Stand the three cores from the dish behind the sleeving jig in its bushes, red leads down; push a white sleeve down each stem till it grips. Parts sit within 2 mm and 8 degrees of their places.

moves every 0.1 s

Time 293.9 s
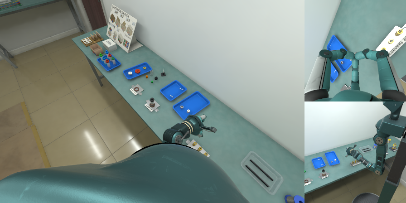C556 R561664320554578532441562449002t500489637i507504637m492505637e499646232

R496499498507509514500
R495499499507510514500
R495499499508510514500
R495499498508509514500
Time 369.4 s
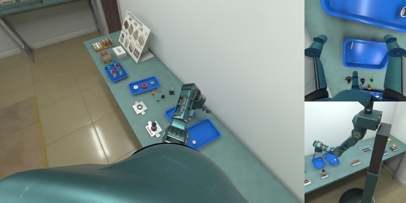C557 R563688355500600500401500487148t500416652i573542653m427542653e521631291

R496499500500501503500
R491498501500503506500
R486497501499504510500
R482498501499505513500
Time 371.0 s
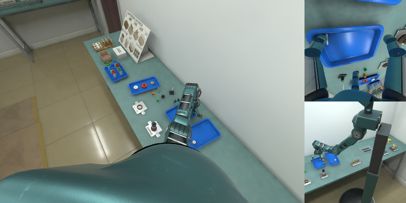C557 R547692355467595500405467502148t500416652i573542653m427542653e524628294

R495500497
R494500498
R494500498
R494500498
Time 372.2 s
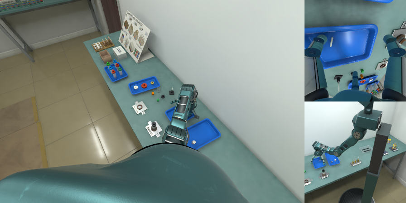C557 R542692354467595500405467502148t500416652i573542653m427542653e521631292

hold
hold
hold
hold
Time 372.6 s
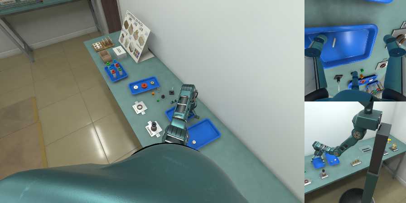C557 R542692354467595500405467502148t500416652i573542653m427542653e521631292

hold
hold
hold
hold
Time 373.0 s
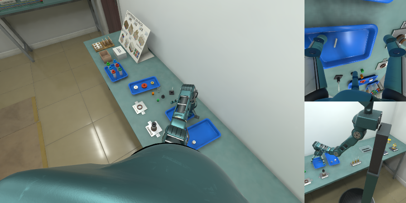C557 R542692354467595500405467502148t500416652i573542653m427542653e521631292

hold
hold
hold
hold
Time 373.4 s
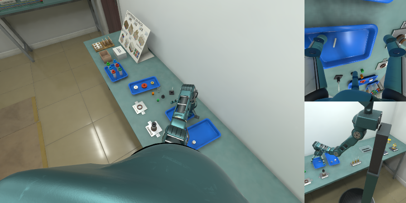C557 R542692354467595500405467502148t500416652i573542653m427542653e521631292

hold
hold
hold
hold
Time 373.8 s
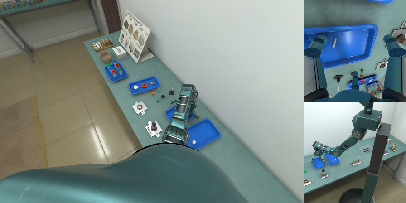C557 R542692354467595500405467502148t500416652i573542653m427542653e521631292

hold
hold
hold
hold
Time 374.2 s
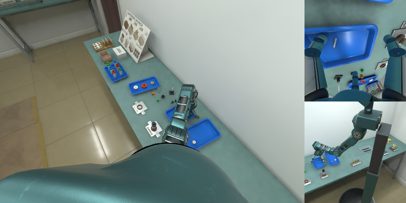C557 R542692354467595500405467502148t500416652i573542653m427542653e521631292

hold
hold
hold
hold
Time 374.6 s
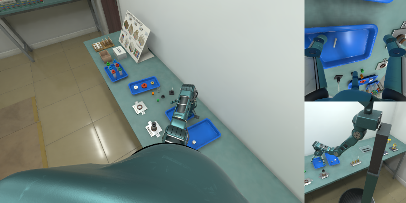C557 R542692354467595500405467502148t500416652i573542653m427542653e521631292

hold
R497500500
R493500501
R492500501
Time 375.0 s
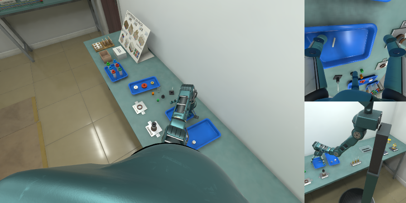C557 R541693354467595500405467502148t500416652i573542653m427542653e520631292

R492499501
R492500501
R492500501
R492500500
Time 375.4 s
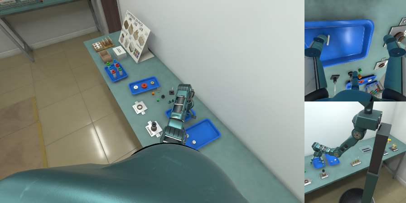C557 R538693354468595500405468502148t500416652i573542653m427542653e519632291

R492500500
R492500500
R492500500
R492500500
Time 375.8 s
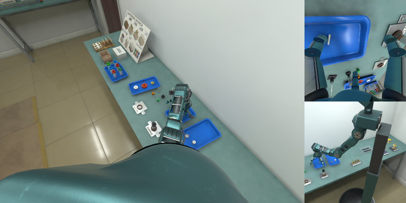C557 R534692354468595500405468502148t500416652i573542653m427542653e517633291

R492500500
R493500500
R494500500
R494499501
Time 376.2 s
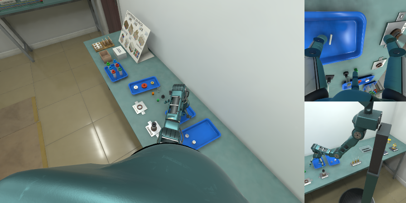C557 R531693354468595500405468502148t500416652i573542653m427542653e516633290

R494498501
R497494500
R499489500
R500485500
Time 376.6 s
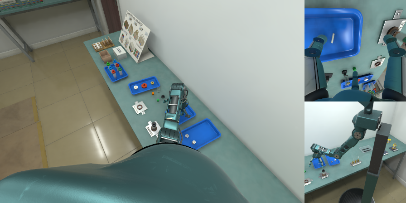C557 R529690354468595500405468502148t500416652i573542653m427542653e515633290

R500484500
R500489500
hold
hold
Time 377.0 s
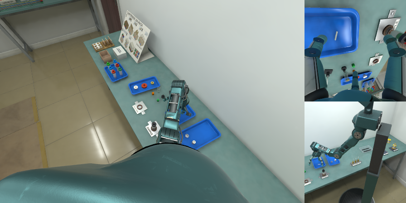C556 R529685354468595501405468502148t500416652i573542653m427542653e515633291

hold
R501500500t500501500i499500500m501500500
R505501500500501497500t500507500i494497500m505497500
R510502500500501493500t500512500i490494500m510494500
